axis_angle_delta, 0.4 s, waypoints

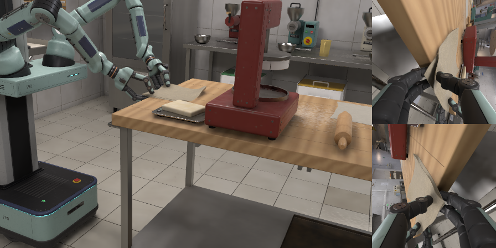R 679 88 888, 75 43 -51, -44 -25 -86, 8, tips 0 -13 177, 15 18 179, -15 16 178. L 679 271 888, 74 -43 -51, 44 -26 86, 7, tips 0 14 177, 15 -16 178, -15 -16 178. Camera 1608 -1515 1384, -39 86 -33, 90 43 5

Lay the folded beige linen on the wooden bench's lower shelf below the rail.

right position: -0.4 -0.2 0.4; rotation: -0.20 0.97 0.12 0.4; gripper: 0.0; thumb: 0.0 0.6 -0.1; index: 0.0 -1.0 -0.1; middle: 0.0 -0.8 -0.1
left position: -0.4 0.3 0.2; rotation: 0.00 0.99 -0.15 0.1; gripper: 0.0; thumb: 0.0 -0.3 0.0; index: 0.0 0.9 0.0; middle: 0.0 0.9 0.0
